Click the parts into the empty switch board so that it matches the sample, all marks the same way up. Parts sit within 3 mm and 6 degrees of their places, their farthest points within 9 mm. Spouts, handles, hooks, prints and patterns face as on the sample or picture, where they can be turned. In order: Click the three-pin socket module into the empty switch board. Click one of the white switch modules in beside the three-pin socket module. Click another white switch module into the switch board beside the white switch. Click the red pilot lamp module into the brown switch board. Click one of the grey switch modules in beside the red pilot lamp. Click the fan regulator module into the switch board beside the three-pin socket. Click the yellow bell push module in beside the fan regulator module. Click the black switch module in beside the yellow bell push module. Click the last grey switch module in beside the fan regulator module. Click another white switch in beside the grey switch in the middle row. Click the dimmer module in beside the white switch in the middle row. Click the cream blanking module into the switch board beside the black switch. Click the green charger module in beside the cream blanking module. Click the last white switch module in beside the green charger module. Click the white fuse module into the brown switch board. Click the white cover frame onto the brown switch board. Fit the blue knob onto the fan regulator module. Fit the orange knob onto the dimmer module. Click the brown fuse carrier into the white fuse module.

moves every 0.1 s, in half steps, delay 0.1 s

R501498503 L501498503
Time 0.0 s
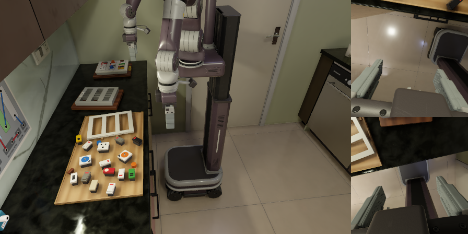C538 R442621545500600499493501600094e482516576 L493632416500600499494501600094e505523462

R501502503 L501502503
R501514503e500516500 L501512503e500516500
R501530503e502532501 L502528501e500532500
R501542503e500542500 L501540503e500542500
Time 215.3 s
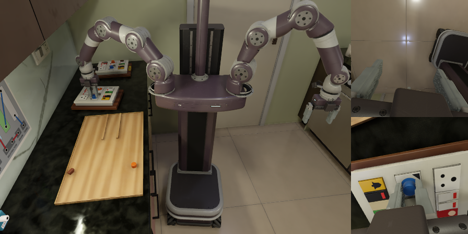C538 R375678536500600501400500502023e422574514 L659662445501600500400501507094e616553464

R500526498498500500500
hold
R500524498
R500512498
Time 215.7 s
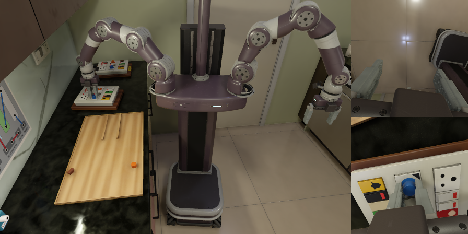C538 R375678536499600500400499502023e421575515 L659662445500600500400500507094e616553464

R500498498
R500494498
hold
hold
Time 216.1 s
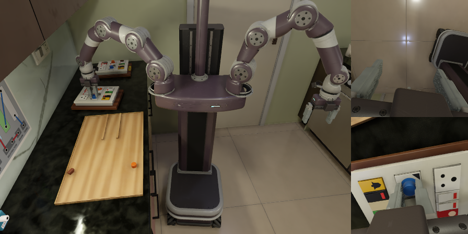C538 R375678536500600500400500502023e422574515 L658662446501600500400501507094e616553464

R500494498500500500510
R500494498500500500509
hold
hold
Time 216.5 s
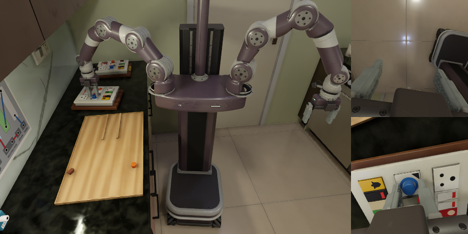C538 R375677536500600500400500502032e422574515 L659662445501600500400501507094e616553464

R502498498
R503482495
R507468487
R526472457500500500503
R545484426
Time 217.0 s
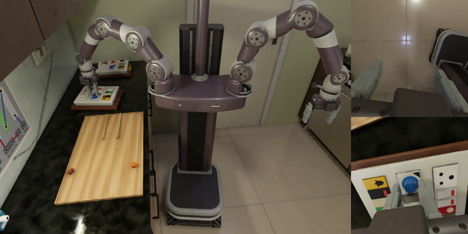C538 R375674534500600500400500502032e423571514 L658662446501600500400501507094e616553464

R554492412
R557498408
R557500408
R557500410
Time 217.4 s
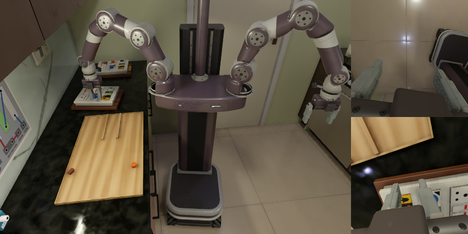C538 R386672517499600500400499502035e429562504 L659662445501600500400501507094e616553464

R557498410
R555498410
R555500410
R557500408
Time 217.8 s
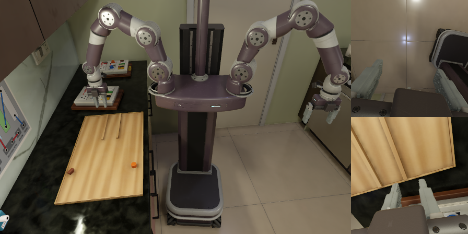C538 R398672497499600500400499502035e435556493 L659662445501600500400501507094e616553464

R555500408
R555500410
R555500410
R557500410
